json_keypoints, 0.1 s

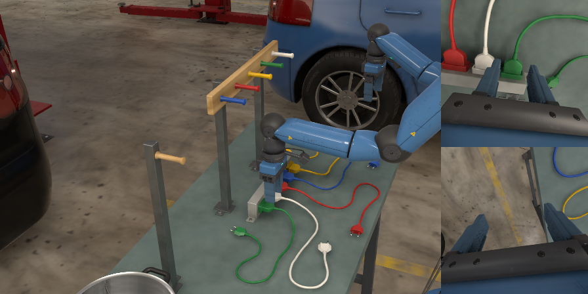R 530 -341 159, 0 0 -100, 0 100 0, 94. L 592 308 84, 0 0 -100, -12 99 0, 46. Base. Camera -31 1432 980, 51 -71 -49, -83 -55 -6
{"right": {"points": [530.3, -340.7, 278.9, 530.3, -397.7, 158.9, 530.3, -283.7, 158.9]}, "left": {"points": [592.1, 307.7, 203.9, 588.6, 340.6, 84.0, 596.2, 275.3, 83.9]}, "base": [0.0, 0.0, 0.000]}

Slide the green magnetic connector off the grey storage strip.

{"right": {"points": [530.9, -340.6, 278.6, 530.9, -397.6, 158.6, 530.9, -283.6, 158.6]}, "left": {"points": [601.0, 308.5, 178.8, 597.5, 341.4, 58.9, 605.1, 276.1, 58.7]}}
